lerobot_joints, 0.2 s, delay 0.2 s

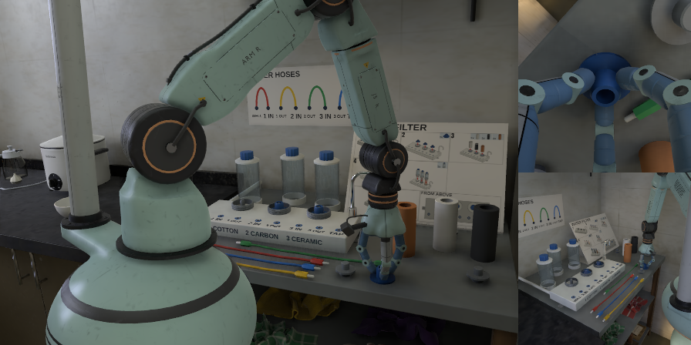R joints 21 43 116 5 16 -64, 402 -159 23, 1 0 -100, 78 62 1, 22, tips 0 -18 147, 17 10 147, -17 10 147. Torso joints 318. Base. Camera -372 -605 495, 66 70 -27, 71 -70 -6
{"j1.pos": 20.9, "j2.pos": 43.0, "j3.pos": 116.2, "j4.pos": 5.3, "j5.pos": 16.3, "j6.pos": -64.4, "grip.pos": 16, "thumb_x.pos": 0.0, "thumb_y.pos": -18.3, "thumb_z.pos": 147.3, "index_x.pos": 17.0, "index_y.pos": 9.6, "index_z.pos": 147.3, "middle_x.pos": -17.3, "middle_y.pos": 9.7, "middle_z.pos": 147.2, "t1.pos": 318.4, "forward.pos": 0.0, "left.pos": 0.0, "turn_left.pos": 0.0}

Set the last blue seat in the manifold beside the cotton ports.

{"j1.pos": 20.8, "j2.pos": 41.9, "j3.pos": 116.7, "j4.pos": 5.1, "j5.pos": 16.8, "j6.pos": -64.1, "grip.pos": 4, "thumb_x.pos": 0.0, "thumb_y.pos": -5.2, "thumb_z.pos": 140.6, "index_x.pos": -0.3, "index_y.pos": 0.5, "index_z.pos": 137.5, "middle_x.pos": 0.0, "middle_y.pos": 0.5, "middle_z.pos": 137.5, "t1.pos": 318.4, "forward.pos": -0.2, "left.pos": -0.1, "turn_left.pos": 0.0}
